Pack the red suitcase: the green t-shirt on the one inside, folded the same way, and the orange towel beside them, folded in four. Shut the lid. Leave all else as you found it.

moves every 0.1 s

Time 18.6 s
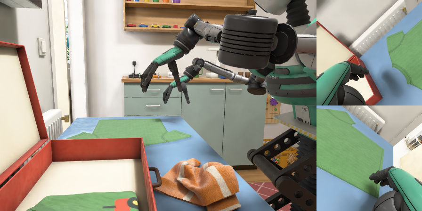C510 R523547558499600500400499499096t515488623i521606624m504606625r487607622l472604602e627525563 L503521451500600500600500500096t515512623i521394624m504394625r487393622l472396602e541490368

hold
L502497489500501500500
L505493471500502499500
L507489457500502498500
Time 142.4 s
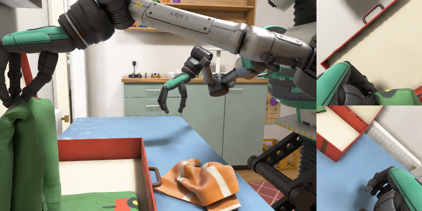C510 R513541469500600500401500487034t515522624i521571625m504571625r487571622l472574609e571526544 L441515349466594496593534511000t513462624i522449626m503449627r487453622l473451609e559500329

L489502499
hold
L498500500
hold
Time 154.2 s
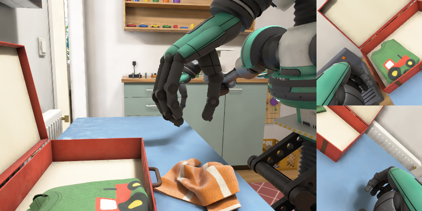C510 R513541469500600500401500487034t515522624i521571625m504571625r487571622l472574609e571525544 L512519337509600501600491505031t515476624i521430625m504431625r487430622l473428609e606493304

hold
L500500500
hold
R501498498500498500500t500497500i500503500m500503500r500503499l500503500 L502500501500502500500t500505500i500496500m500495500r500495500l500495500
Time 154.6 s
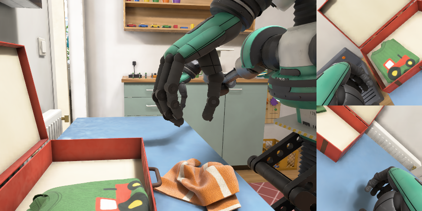C510 R513541469500600500401500487034t515522624i521571625m504572625r487572622l472574609e571525544 L512519337509600501599491505031t515476624i521430625m504431625r487430622l473428609e606493304

R502497493500495500500 L505501504500504501500
R504495489500492500500 L508501507500506501500
R505494486500490500500 L510502509500507501500
R506493484500488500500 L511501511500509501500
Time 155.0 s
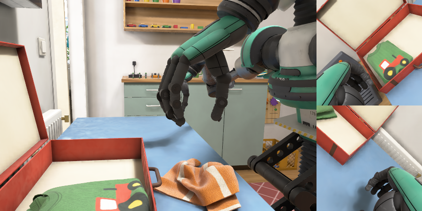C510 R514539464500600500403500476040t515520624i521574626m504574625r487574621l472577609e569526542 L515520340508600500600492496040t515481624i521426625m504426625r487425622l473423609e609492304

R507493482500486500500 L512502512501510501500
R508492480500485500500 L513502512501511501500
R508491479499484500500 L514503513501511501500
R509491478499484500500 L515503514500512501500
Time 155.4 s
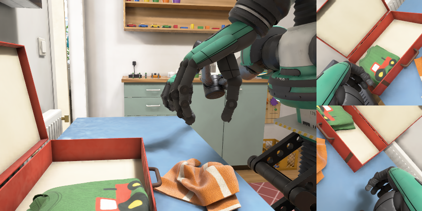C510 R517536456500600500410500456040t515519624i521574626m504574625r487574621l472577609e565528539 L520521345506600500598494481040t515481624i521426625m504426625r487425622l473423609e614490303

R509490478499483500500 L516503515501512502500
R509490477500482500500 L516502515501513502500
R508490477500482500500 L516503514501513502500
R508491477500483500500 L516503514500513501500
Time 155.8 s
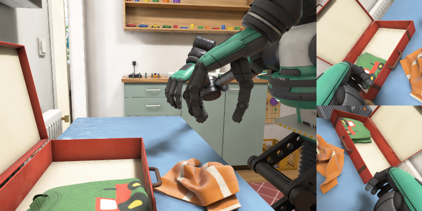C510 R521532447500600501424500435040t515519624i521574626m504574625r487574621l472577609e559529533 L526522351503600499593497464040t515481624i521426625m504426625r487425622l473423609e620487304

R508491477500483500500 L516503514501512501500
R508491478499484500500 L515502514501512501500
R508491480499485500500 L514503513501511501500
R507492482500486500500 L513503512500510501500
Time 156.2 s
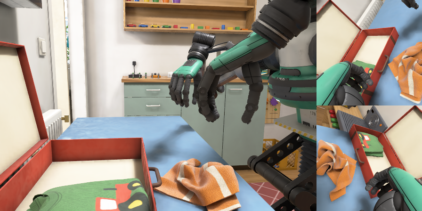C510 R524529439500600500439500420040t515519624i521574626m504574625r487574621l472577609e553529527 L532523356501600500586499450040t515481624i521426625m504426625r487425622l473423609e625485304

R506493483500487500500 L511502511500509501500
R506494485500489500500 L510501510501508501500
R505495487499490500500 L509501508501507501500
R504496491500493500500 L507501506500506500500
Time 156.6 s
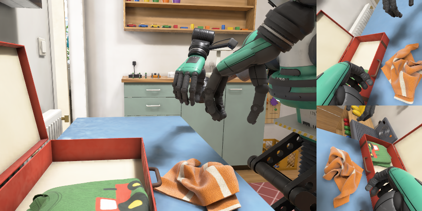C510 R526527433499600500453500412040t515519624i521574626m504574625r487574621l472577609e549529521 L536524360500600500580500441040t515481624i521426625m504426625r487425622l473423609e628483305

R502497495 L503500503500503500500
L501500501
hold
hold
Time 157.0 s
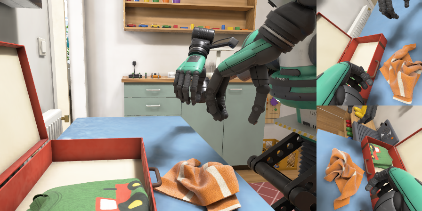C510 R526527432500600501454500411040t515519624i521574626m504574625r487574621l472577609e548529520 L536524360500600500579500439040t515481624i521426625m504426625r487425622l473423609e628483305

R500503500499503500500t500503500i500497500m500497500r500498500l500496500
R499507499499506500500t500506500i500495500m500495500r500496500l500494500
R498511499500509500500i500495500
R498512499500511500500i500498500m500499500r500496500
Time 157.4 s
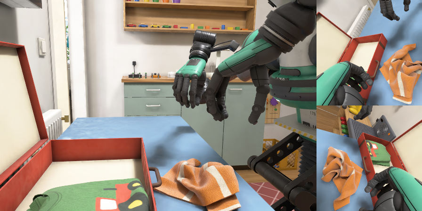C510 R526530432500600500446500416030t515525624i521569626m504570625r487571621l472571609e549530520 L536524360500600500579500439040t515481624i521426625m504426625r487425622l473423609e628483305

R498515498500512500500t501511497i500494498m500497499
R499517498500513500500t500502500i500498500m500499500
R498519498500514500500t500507498i500495499m500498499
R498521498500515500500t499495502i500502501m500500501
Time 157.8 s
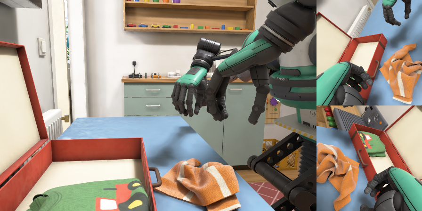C510 R525537431500600500431500427021t515531623i521565625m504568624r487569621l472571609e551533521 L536524360500600500579500439040t515481624i521426625m504426625r487425622l473423609e628483305

R498523497500516500500
R499524497500517500500
R499525497500517500500t500498500
R499526497500517501500
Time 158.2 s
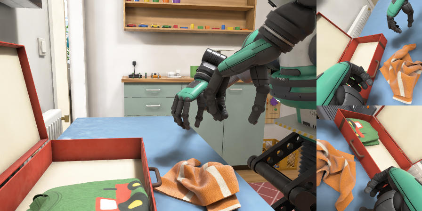C510 R524547430500600500416500445027t515526625i521568625m504569626r487569621l472571609e554537519 L536524360500600500579500439040t515481624i521426625m504426625r487425622l473423609e628483305

R499527497500516501500
R499527497501515500500
R499525498501513500500
R500524498500510500500
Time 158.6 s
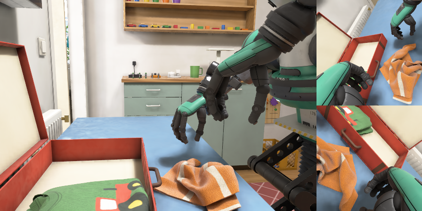C510 R524557429500600500407500463028t515526624i521568625m504569626r487569621l472571609e557542516 L536524360500600500579500439040t515481624i521426625m504426625r487425622l473423609e628483305

R500524498500507500500
R500523498500504500500
R500520498500503500500
R500517499500503500500
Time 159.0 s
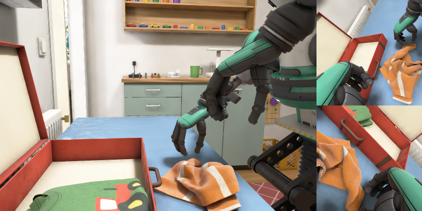C510 R524565428500600500405500468028t515526624i521568625m504569626r487569621l472571609e561545516 L536524360500600500579500439040t515481624i521426625m504426625r487425622l473423609e628483305

R500510499e501500501
hold
hold
hold
R500502500
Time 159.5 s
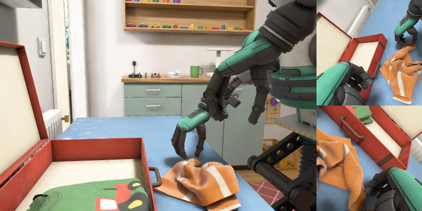C510 R524568428500600500405500470028t515526624i521568625m504569626r487569621l472571609e561545516 L536524360500600500579500439040t515481624i521426625m504426625r487425622l473423609e628483305

R499506500
R499510501
R499511501
R499510501
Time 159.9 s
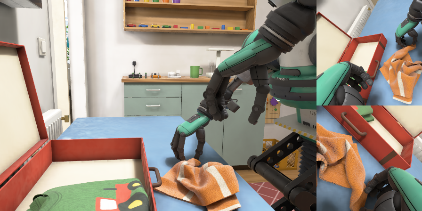C510 R523572428500600500405500470028t515526624i521568625m504569626r487569621l472571609e562545517 L536524360500600500579500439040t515481624i521426625m504426625r487425622l473423609e628483305

R499508500
hold
Ri500502500
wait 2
R499503500t501505500i500498501m500494500r500496500l500495500
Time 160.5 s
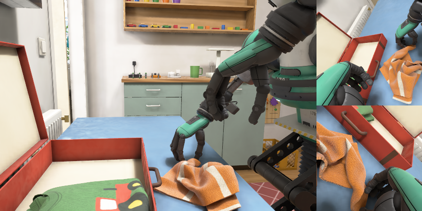C510 R523573428500600500405500470028t515525624i521567625m504569626r487569621l472571609e563545517 L536524360500600500579500439040t515481624i521426625m504426625r487425622l473423609e628483305

R498503500
R497503500t500505500i500497501m500494500r500496500l501495500
R498504500t500505500i500496500m500494500r500496500l501495500
R498504500i500495500m500494500r500496500l500495500
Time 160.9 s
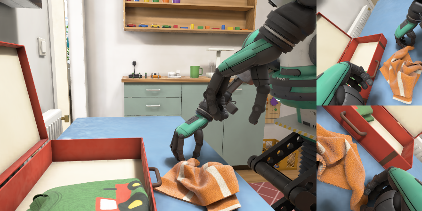C510 R522573428500600500405499470016t515530625i521562625m504561626r487564621l473565609e562545517 L536524360500600500579500439040t515481624i521426625m504426625r487425622l473423609e628483305

R498504500t500505500i500496500m500494500r500496500l500495500
R498504500t500505500i500496500m500494499r500496500l500495500
R498504500t500505499i500495500m500494499r500496500l500495500
Rt500506499m500494499r500496500l500495500
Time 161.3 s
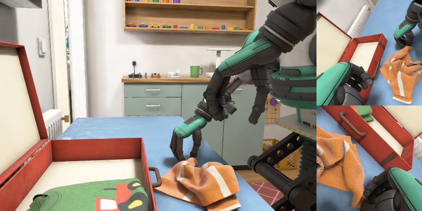C510 R521573427500600500405499470006t515535625i521557625m504553625r487558621l472558609e562545517 L536524360500600500579500439040t515481624i521426625m504426625r487425622l473423609e628483305

Rt500506500i500495500m500495500r500496500l500495500
Ri500499500m500495500r500496500l500495500
Rt500503499i500499500m500498499r500494500l500494500
Rt502520493i499489497m501493497r500492500
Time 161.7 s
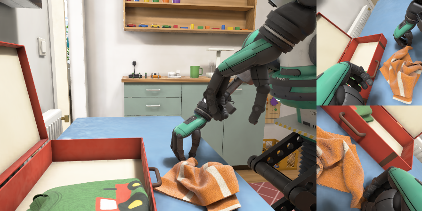C510 R521572427500600500405499470003t515536626i521556626m504552627r487553621l472551609e562545516 L536524360500600500579500439040t515481624i521426625m504426625r487425622l473423609e628483305

Rt504534484i498481492m501489494
Rt506542477i498477489m501486493
Rm501485492
hold
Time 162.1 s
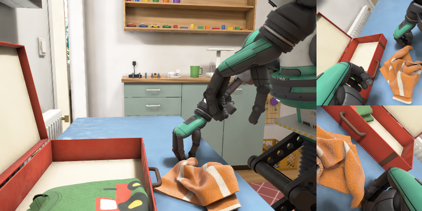C510 R521573427500600500405500470000t515538625i520552625m504552627r487547621l472549609e562545516 L536524360500600500579500439040t515481624i521426625m504426625r487425622l473423609e628483305

hold
hold
hold
R500499500
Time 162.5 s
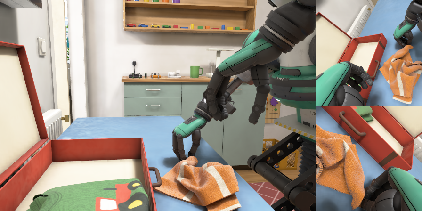C510 R521573427500600500405500470000t517539624i521553625m503548625r487547621l472549609e562545517 L536524360500600500579500439040t515481624i521426625m504426625r487425622l473423609e628483305

R500494500
R500488501
R500484502m500497499
R500481503
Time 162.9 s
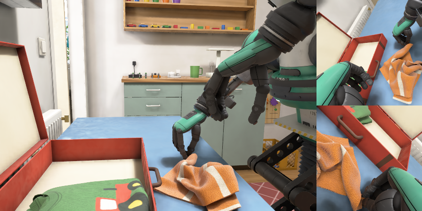C510 R521569428500600500405500470000t516542624i522554626m505541621r487547621l472549609e561545516 L536524360500600500579500439040t515481624i521426625m504426625r487425622l473423609e628483305

R500481504t505537479i497476489m500496498
R499482507
R499483511t504537478
R498485513i496474488m500495497
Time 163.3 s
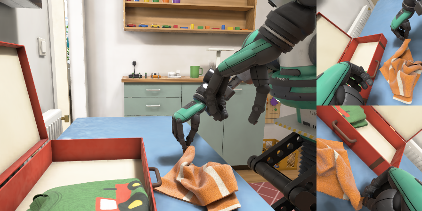C510 R520561431500600500405500470000t516544623i523555627m505541622r487547621l472549609e559543517 L536524360500600500579500439040t515481624i521426625m504426625r487425622l473423609e628483305

R498487514
R498490513e499492512
R499492511t505536479
R499495507
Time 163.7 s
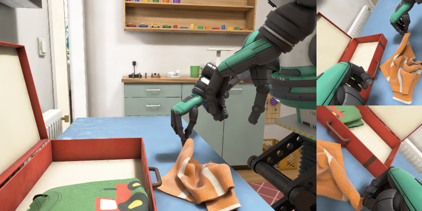C510 R520557436500600500405500470000t516545623i523555627m505540622r487547621l472549609e559540521 L536524360500600500579500439040t515481624i521426625m504426625r487425622l473423609e628483305

hold
Rt505536478
Ri496473487
hold
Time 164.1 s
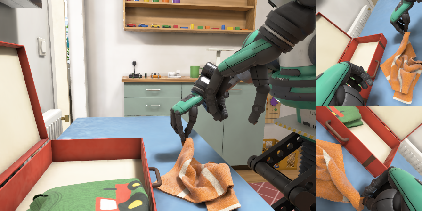C510 R520557436500600500405500470000t516545623i522555627m505540622r487547621l472549609e559540522 L536524360500600500579500439040t515481624i521426625m504426625r487425622l473423609e628483305

hold
hold
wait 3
R499500505 L498500504
R498501511500499500500 L496501509
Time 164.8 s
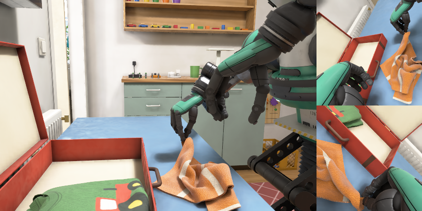C510 R520557437500600500405500470000t516545623i522555627m505540622r487547621l472549609e559539522 L536524361500600500580500439040t515481624i521426625m504426625r487425622l473423609e628484305

R497501515 L495501512
R498502517500498500500 L495501513
R497502518500498500500 L494501514
R497502520500498500500 L493502516
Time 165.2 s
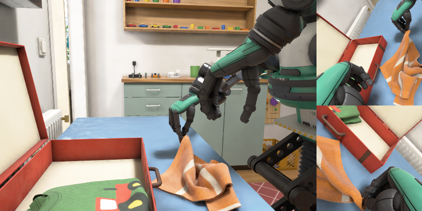C510 R519557442500600500405500468000t516545623i522555627m505540622r487547621l472549609e563537530 L534525365500600500580500439040t515481624i521426625m504426625r487425622l473423609e622486304

R496502521500498500500 L493502517
R496502523500498500500 L493503518
R496502524500498500500 L492503519
R495502525500497500500 L492503520
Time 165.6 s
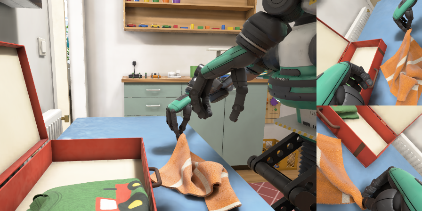C510 R517558452500600500406500465000t516545623i522555627m505540622r487547621l472549609e568531539 L531526373500600500579500439040t515481624i521426625m504426625r487425622l473423609e613491303

R495503526500497500500 L492503520e475510502
R495503528500498500500 L492503521e475509503
R495502528499498500500 L491503522e473509504
R495502529 L491504523
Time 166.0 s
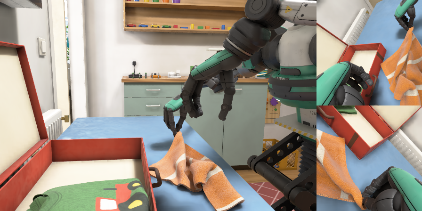C510 R515559463500600500408500461000t516545623i522555627m505540622r487547621l472549609e575520549 L527527381500600500579500439040t515481624i521426625m504426625r487425622l473423609e602495304

R495502529500499500500 L491504523
R495501530500499500500 L491504523
R495502530500498500500 L491505523
R495502530 L491505523
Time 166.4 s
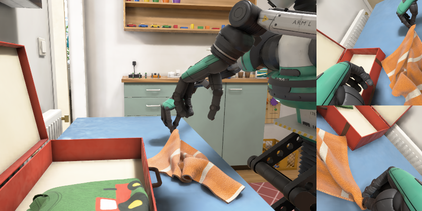C510 R513560474500600500409500459000t516545623i522555627m505540622r487547621l472549609e582504556 L524529390500600500579500439040t515481624i521426625m504426625r487425622l473423609e591500308

R495501530500499500500 L491505523
R495501529500499500500 L492505523
R494501529500498500500 L492505522
R495502528 L492505522
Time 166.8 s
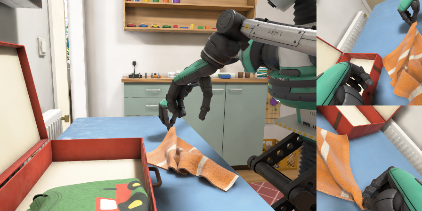C510 R510561486500600500410500457000t516545623i522555627m505540622r487547621l472549609e585486558 L520531399500600500579500439040t515481624i521426625m504426625r487425622l473423609e581503313

R495501528500499500500 L492505521
R496501526500499500500 L493505520
R496500525e507480498 L493504519
R496501523500499500500 L494505518
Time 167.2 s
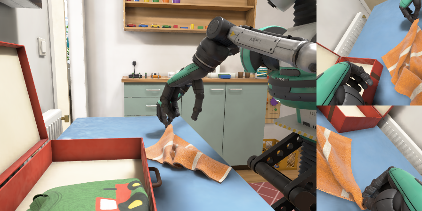C510 R509561496500600500410500456000t516545623i522555627m505540622r487547621l472549609e588475557 L517533407500600500579500439040t515481624i521426625m504426625r487425622l473423609e573506318

R496500522 L494504517
R496501521500499500500 L495505516
R497500519500499500500 L495504515
R497500518500499500500 L496504514
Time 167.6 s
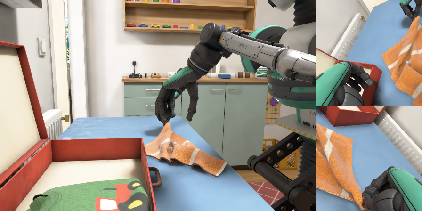C510 R507561505500600500411500455000t516545623i522555627m505540622r487547621l472549609e589470556 L515535414500600500579500439040t515481624i521426625m504426625r487425622l473423609e567508323

R498500516 L496503512
R498500513500499500500 L497503510
R499500508 L498501506
hold
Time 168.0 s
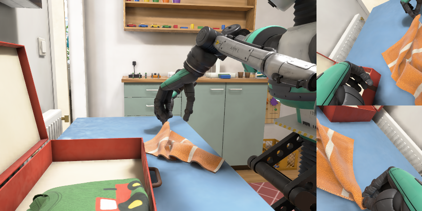C510 R506562510500600500411500454000t516545623i522555627m505540622r487547621l472549609e589468555 L513537418500600500579500439040t515481624i521426625m504426625r487425622l473423609e564509326

hold
L501500500
hold
hold
L496500506t500494500i500504500m500505500r500505500l500506500
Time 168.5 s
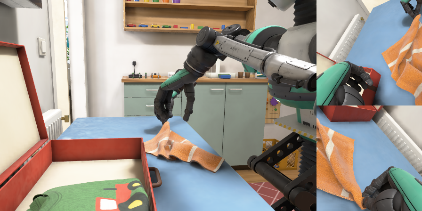C510 R506562510500600500411500454000t516545623i522555627m505540622r487547621l472549609e589468555 L513537418500600500579500439040t515481624i521426625m504426625r487425622l473423609e564509326

L491500513
L487500519i500504500m500505500r500505500
L486501521t500497500i500501500m500501500e484498518
L486501523t501490498i500504499m500503499
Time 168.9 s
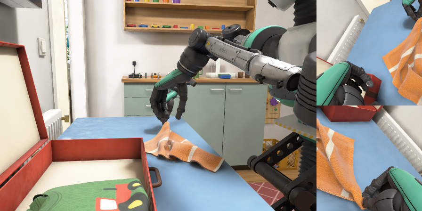C510 R506562510500600500411500454000t516545623i522555627m505540622r487547621l472549609e589468555 L509537424500600500579500439029t515475624i521431625m504431625r487431622l472429609e559509332

L485502524500501500500t500499500i501500500m500501500
L484503525t500494499i500503500m500502500
L482505525t499505501i500499501m500499500
L482506526500501501500m500499500
